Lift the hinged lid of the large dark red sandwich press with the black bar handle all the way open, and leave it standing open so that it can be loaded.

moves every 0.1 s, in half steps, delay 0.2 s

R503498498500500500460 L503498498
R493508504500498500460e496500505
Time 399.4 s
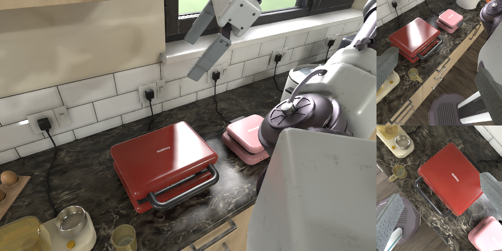C540 R503551358448584516495478597104e596513361 L466529263536554577588509453104e441535163

R478522513499494503460e491506512
R460544526500488504460e487514522
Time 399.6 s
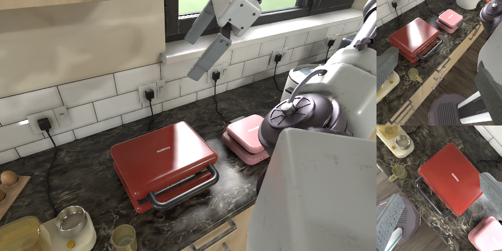C540 R503551358448584516495478597100e596513361 L466529263536554577588509453104e441535163

R445564537500484507462e476532542
R443578545500482507500e466556564
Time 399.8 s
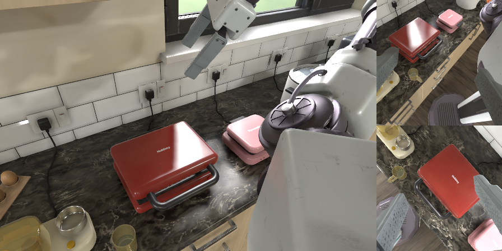C540 R500553360447583515493478597083e596514362 L467529262536554577588509453104e441535163

R448586545499482510500e463586575
R464596542499482510500e480600561
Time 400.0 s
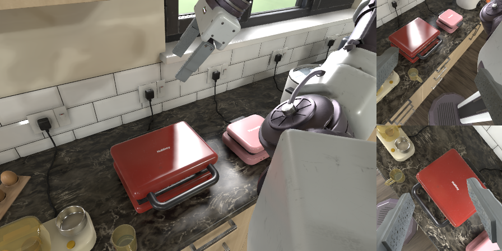C540 R495560364445582512488478597065e594516365 L466529262536554577588509453104e441535163

R484602532501482509500 L503500498
R508604521501482509500
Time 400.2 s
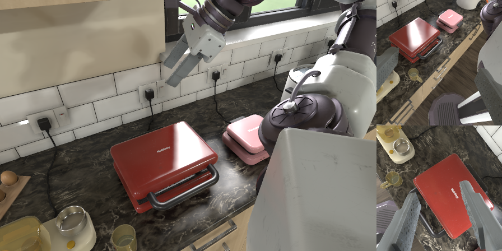C540 R490569368442581507483479596050e590523372 L466529263536554577588509453104e441535163

R530602508501482509500
R547598498501484509500
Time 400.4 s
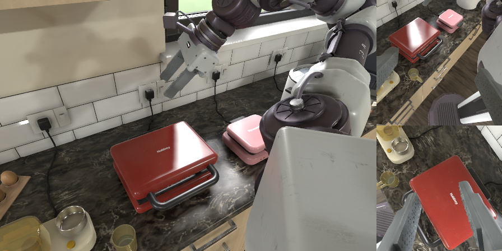C540 R488579372439579504477479595050e590533376 L466529263536554576588508453104e441535163

R558596489500484507500
R564592483500484507500
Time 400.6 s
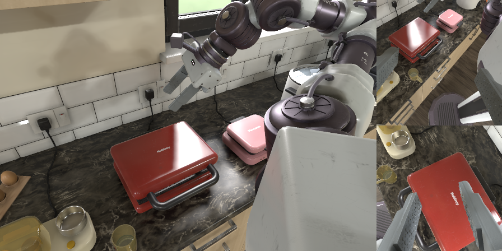C540 R491589373437578500472478594050e595540375 L466529263536554576588509453104e441535163

R568590478500482507500
R570588473500482507500
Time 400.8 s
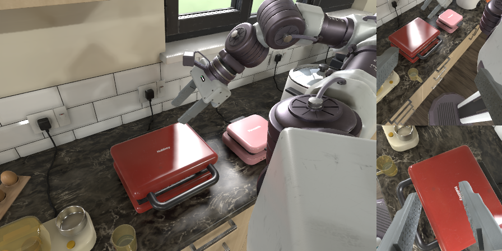C540 R496598371435576496468477592050e602544369 L466529262536554577588509453104e441535163

R571588470500482507500
R568588466500484507500e548558432
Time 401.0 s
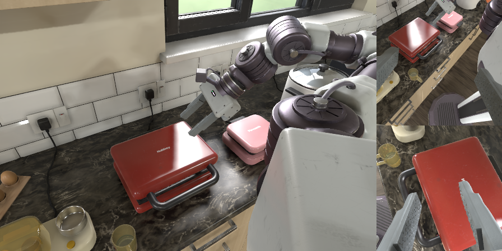C540 R503606370433574492463476590050e609549363 L466529263536554576588509453104e441535163

R566588466499484505500e536554439
R559584465499484505500e526532450
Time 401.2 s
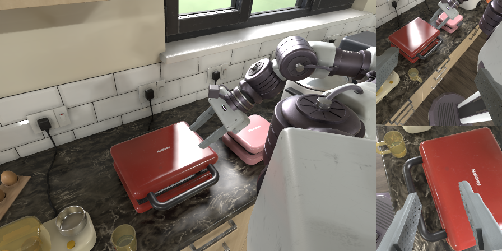C540 R509615367432573488459476588050e615554356 L466529263536554576588509453104e441535163

R551576468500486504500e517498469
R542564473499488503500e508484486
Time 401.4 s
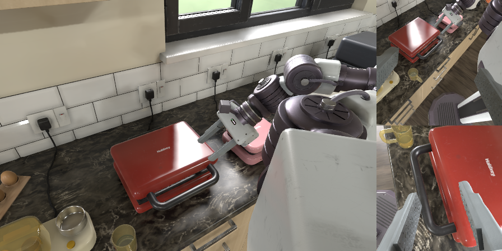C540 R515624364431571484455475586050e619560349 L466529263536554576588509453104e441535163

R533550481501492502500e503474501
R522530487501494502500e499478503
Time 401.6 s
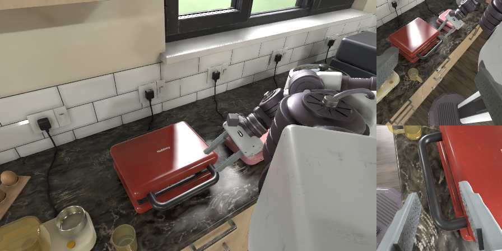C540 R520631361431570481452474584050e621561346 L466529263536554577588509453104e441535163

R512514493
hold
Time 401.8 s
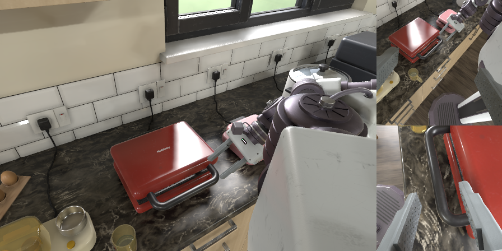C540 R522635359431569479450474582050e621559345 L466529263536554577588509453104e441535163

hold
hold
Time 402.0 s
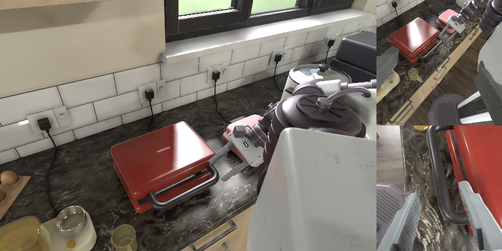C540 R523636359431569479449474582050e621558346 L466529263536554576588509453104e441535163

hold
R502498496
R504498495
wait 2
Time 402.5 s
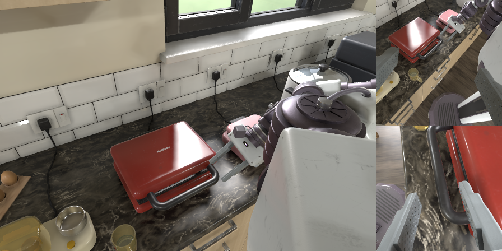C540 R523636359431569479449474582050e621557346 L466529263536554576588509453104e441535163

hold
R499500498500500500492
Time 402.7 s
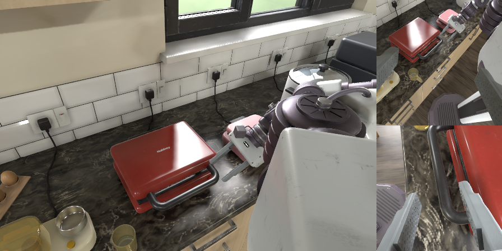C540 R523636359431569479449474582050e621557345 L466529263536554576588509453104e441535163

R493516500e492504518
R486534499e481502535
R480552498e471504550
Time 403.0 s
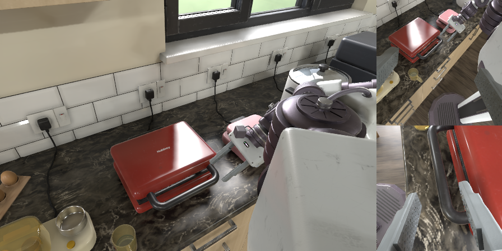C540 R523636359431569479449474582050e621557345 L466529263536554576588509453104e441535163

R477558500500500500493e470518548
R474560499e470536543
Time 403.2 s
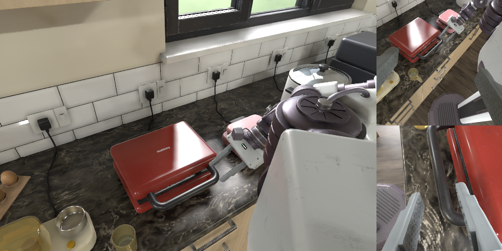C540 R522639359431569479449474582042e620558348 L466529262536554577588509453104e441536163

R476558498e474548531
R479548496
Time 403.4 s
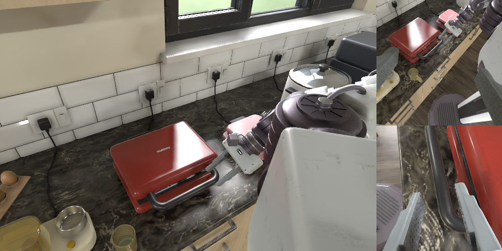C540 R519645359431569479449474582037e617559353 L466529263536554577588509453104e441535163

R484534496
R490520499
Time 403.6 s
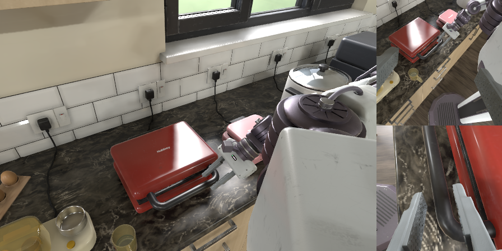C540 R517651359431569478449474582035e614563357 L466529263536554576588509453104e441535163

R495512499500502500482
R499506498
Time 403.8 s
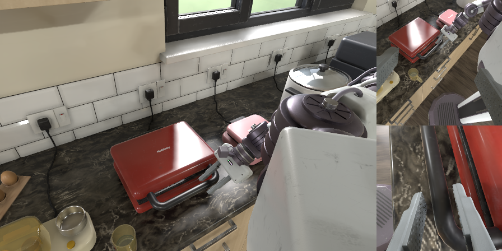C540 R515655359431569478449474582035e612567358 L466529263536554576588509453104e441535163

R499502498
hold
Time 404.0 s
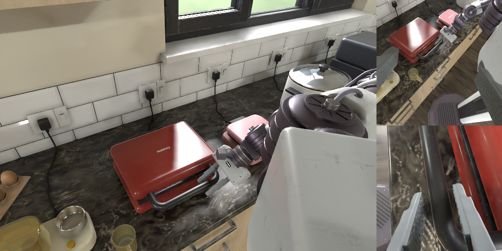C540 R514656359431569479449474582035e612568359 L466529263536554576588509453104e441535163

R502500496
hold
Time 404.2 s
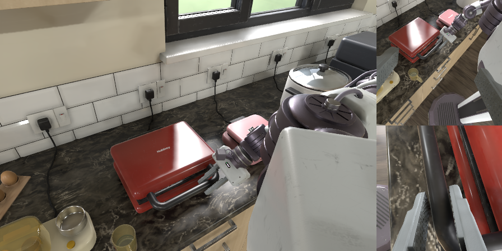C540 R514656359431569479450474582024e612569359 L466529263536554576588509453104e441535163

R504500495500500500500
hold
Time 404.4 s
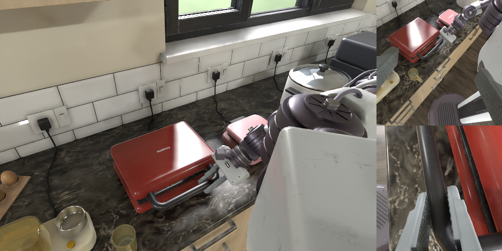C540 R513656359431569479449474582022e611569359 L466529263536554576588509453104e441535163

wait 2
R502482496503500501500
R502460499506500503500
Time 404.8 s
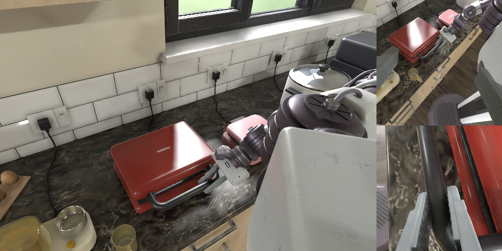C540 R514656359431569479449474582022e611569359 L466529263536554576588509453104e441535163

R498430504511500507500
R493408511516500511500e527456470
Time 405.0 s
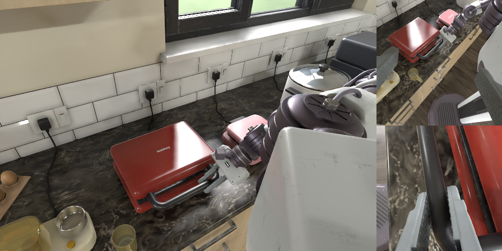C540 R513655359431569479449473582022e611568359 L466529263536554576588509453104e441535163

R489392521518500515500e526454469
R482384529518500515500e522454471
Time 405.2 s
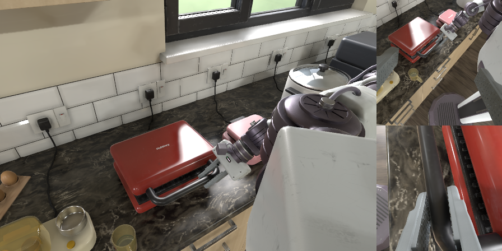C540 R513649360429568482449469581022e613565358 L466529263536554576588509453104e441535163

R477382539519500517500
R470384548521500516500
